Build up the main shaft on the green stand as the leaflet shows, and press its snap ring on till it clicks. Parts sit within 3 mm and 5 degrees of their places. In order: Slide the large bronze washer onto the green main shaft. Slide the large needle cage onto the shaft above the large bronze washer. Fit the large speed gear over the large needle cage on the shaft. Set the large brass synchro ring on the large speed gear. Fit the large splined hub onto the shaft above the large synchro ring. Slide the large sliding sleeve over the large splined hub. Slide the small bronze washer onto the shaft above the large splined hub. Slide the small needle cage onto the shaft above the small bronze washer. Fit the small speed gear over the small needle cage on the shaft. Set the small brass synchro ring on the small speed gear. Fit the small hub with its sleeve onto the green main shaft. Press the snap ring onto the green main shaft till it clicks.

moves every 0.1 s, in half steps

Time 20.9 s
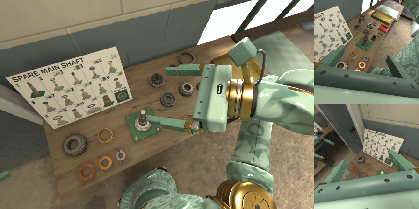C567 R503570286416548525531505595110e587597301 L432599237559549564573501431110e383619149

hold
B500498500
B498493500
R502500500 L502498500 B496485500
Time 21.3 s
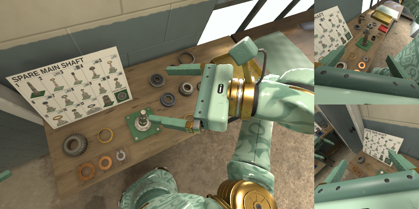C567 R504570286416548525531505595110e588597302 L433599237559549564573501431110e384619149

B494477500
B493470500
B492465500
B490459500
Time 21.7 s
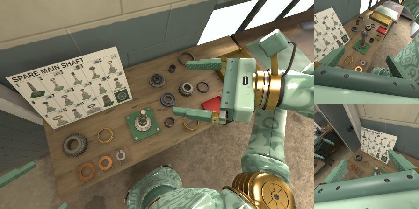C567 R517570291416548525531505595110e599597306 L446599242559549564573501431110e395619154

B489454500
B488451500
B487448500
B487447500
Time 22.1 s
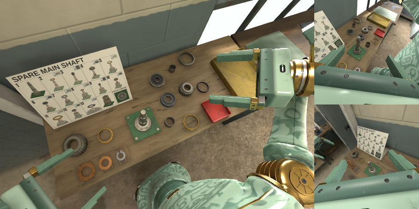C567 R537570299416548525531505595110e618597313 L466599250559549564573501431110e414619161

B487447500
B487448500
B488451500
B489454500
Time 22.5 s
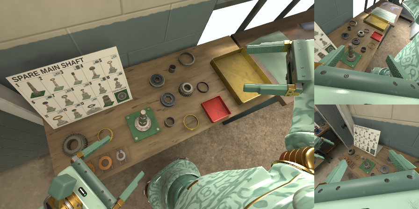C567 R558570307416548525531505595110e639597321 L487599257559549564573501431110e435619169

B490458500
B491463500
B493470500
R499498498 B495477500
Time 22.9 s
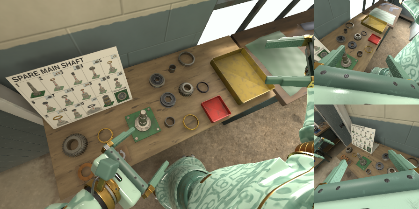C567 R572570312416548525531505595110e654597327 L501598263559550564573501431110e450619175

B496484500
hold
hold
hold
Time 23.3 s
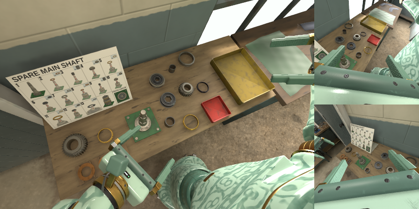C567 R574570313416548525531505595110e658597328 L503599264559549564573501431110e454619176

hold
hold
hold
hold
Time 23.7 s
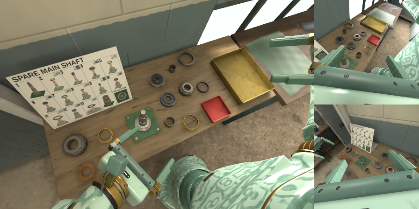C567 R574570313416548525531505595110e658597328 L503599264559549564573501431110e454619176

hold
hold
hold
R500500498
R495500495502494499500
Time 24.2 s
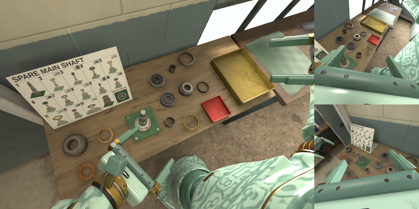C567 R574570313416548525531505595110e658597328 L503599264559549564573501431110e454619176

R491504488504488499500e498502500
R486506480505480497500e502500499
R482508471507474497500e504502499
R478508462508466500500e502508500
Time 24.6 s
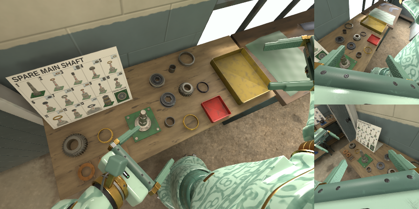C567 R570571308414548514516500599110e658597328 L503599264559549564573501431110e454619176

R474510453508460502500e500508500
R472508446507454504500e502508500
R472502438506448510500e502510500
R473496430502444517500e502512499
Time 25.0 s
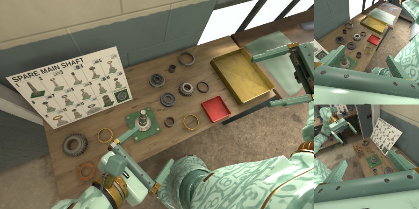C567 R564572297412545487482494598110e658599329 L503599264559549564573501431110e454619176

R476486427496444524500e504514499
R480474429491446531500e502512499
R484462439483452535500e504514499
R485448451476460542500e504516499
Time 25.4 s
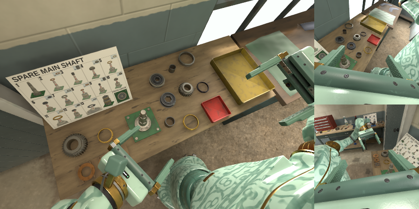C567 R560567283415523452450493586110e658601328 L503599264559549564573501431110e454619176

R484436472470470548500e502516499
R482430498463484551500e500520498
R476430531458500548500e505518497
R469436563453514544500e505516497
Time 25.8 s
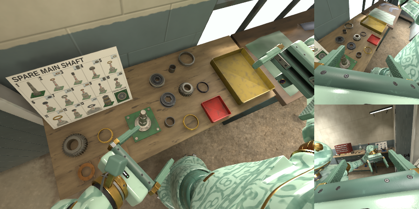C567 R556553285419481445445497583110e658604328 L503599264559549564573501431110e454619176

R461454594451530536500e505514497
R455482623451544525500e505516497
R451516645454556512500e503518497
R451554657458564494500e505516497
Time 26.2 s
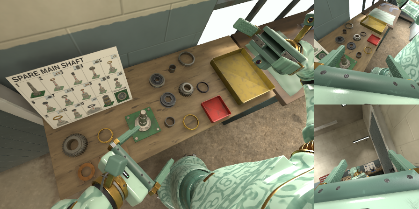C567 R546551311412456484473520594110e659606327 L503599264559549564573501431110e454619176

R459588657461566481500e503516497
R469626651465566465500e503514497
R480656635470562452500e505512497
R496674612477554441500e505510497
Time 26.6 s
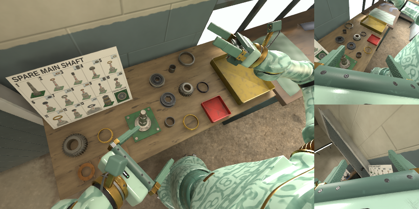C567 R540578340407482532523541588110e660610327 L503599264559549564573501431110e454619176

R512680587481544434500e503508497
R528682562484536430500e505508497
R539674542486528429500e500508498
R548662524487518431500e503508497
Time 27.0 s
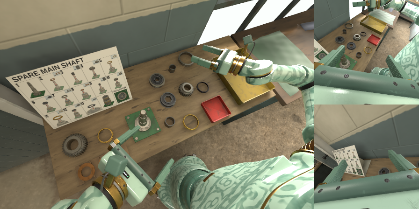C567 R546615352420529553560528575110e661612326 L503599264559549564573501431110e454619176

R552642508488510436500e505508497
R554622496489506442500e500504498
R549602491490502448500e500504500
R544580488492498457500e500502500
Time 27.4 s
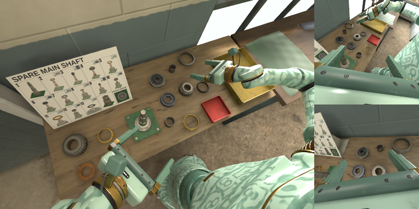C567 R557639352440561551569508572110e662613325 L503599264559549564573501431110e454619176

R536560488493498468500e500502500
R527538492495498476500e500502500
R515522495497498487500
R507508497
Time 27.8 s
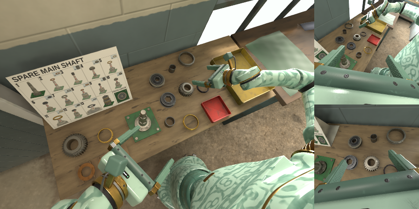C567 R562646350448570549568500573110e662614325 L503599264559549564573501431110e454619176

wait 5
R500498498
hold
hold
hold
hold
L504498501502502499500
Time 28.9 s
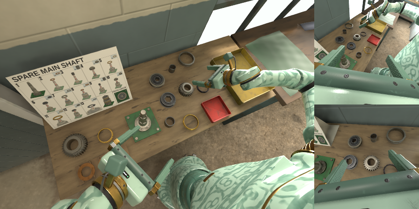C567 R562646350448570549568500573110e662614325 L503599264559549564573501431110e454619176

L508498502505504495500e501500496
L513496505508506492500e500496490
R500498500 L517494508511508488500e501494488
L520490513514510485500e501494486
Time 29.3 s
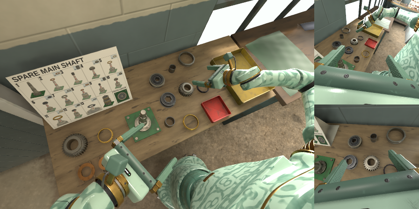C567 R562646350448570549569500573110e662614325 L506598265566541563569501428110e454618174

L519488517515508479500e501492480
L513486522519502474500e503492478
L502484527520496468500e504494474
L488484534520488466500e504490472
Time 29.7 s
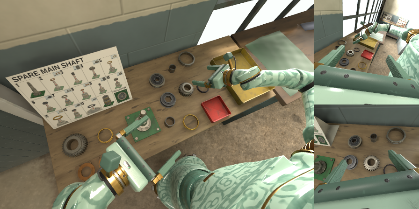C567 R562646350448570549568500573110e662614325 L507595270572519567569497427110e454617170

L470488540519478463500e505488470
L448498545515468462500e505488468
L423514550511456463500e506486466
L398534548503444468500e508484467
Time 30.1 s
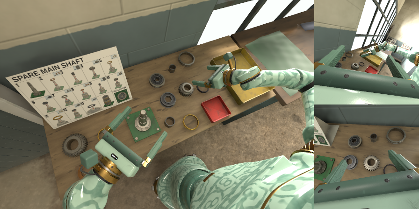C567 R562646350448570549568500573110e662614325 L495596280554495584582483446110e455614164

L377560541494436472500e508482465
L365588526484430480500
L355614505475426486500
L355634480467426492500e510482467
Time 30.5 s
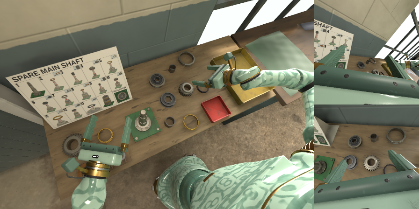C567 R562646350448570549568500573110e662614325 L466615285507502600594467494110e457610158

L363646453458430496500e511486472
L377656428449436500500
L394648409446444504500
L413636397446452504500
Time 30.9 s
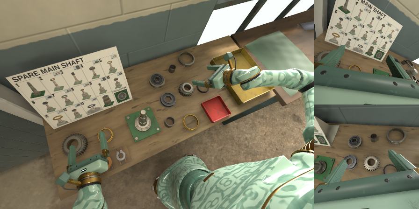C567 R562646350448570549568500573110e662614325 L442646269466536587586475544110e459607152

L433618394448458504500
L450598398452466503500
L466576410460474503500
L478554427469482501500
